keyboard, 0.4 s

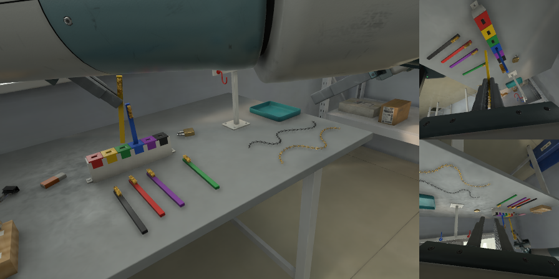R 241 189 589, -81 50 31, -47 -22 -86, 26. L -236 154 588, 59 75 29, -25 -17 95, 7. Camera 369, -4 42 90, 100 9 0

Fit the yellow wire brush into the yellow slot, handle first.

L> a48 f4 w16 k2 q11 l10 x7
